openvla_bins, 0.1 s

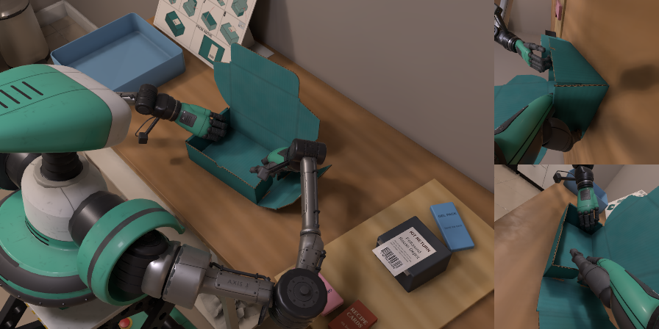R 85 49 1403, 10 68 72, -48 -60 64, 0, tips 65 96 80, 22 73 102, 5 76 107, -13 70 102, -31 63 88. L -91 -93 1580, 50 8 86, -75 -45 48, 5, tips 11 -42 122, 20 -62 124, 4 -63 125, -12 -63 121, -28 -64 109. Base. Camera 1157, -6 -65 -76

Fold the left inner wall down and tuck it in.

128 128 128 128 128 128 0 128 128 128 128 128 128 128 128 128 128 128 128 128 128 128 128 127 127 128 128 128 0 128 128 128 128 128 128 128 128 128 128 128 128 128 128 128 128 128 128
